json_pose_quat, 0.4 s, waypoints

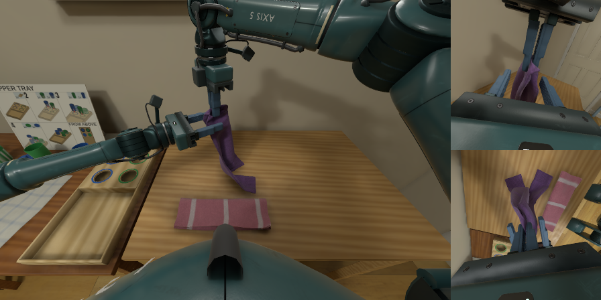R 492 29 390, 1 0 -100, -88 -48 0, 4. L 489 36 360, 48 -88 0, -88 -48 -2, 60. Base. Head 0 43. Camera 112 0 596, 73 0 -68, 0 -100 0
{"right": {"position": [0.492, 0.029, 0.390], "rotation": [0.001, -0.860, 0.509, -0.003], "gripper": 0.004}, "left": {"position": [0.489, 0.036, 0.360], "rotation": [0.355, 0.606, -0.366, 0.611], "gripper": 0.060}, "base": [0.000, 0.000, 0.000], "head": [-0.001, 0.751]}

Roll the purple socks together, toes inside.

{"right": {"position": [0.486, 0.040, 0.390], "rotation": [0.002, -0.860, 0.510, -0.001], "gripper": 0.000}, "left": {"position": [0.489, 0.035, 0.360]}, "head": [-0.001, 0.750]}
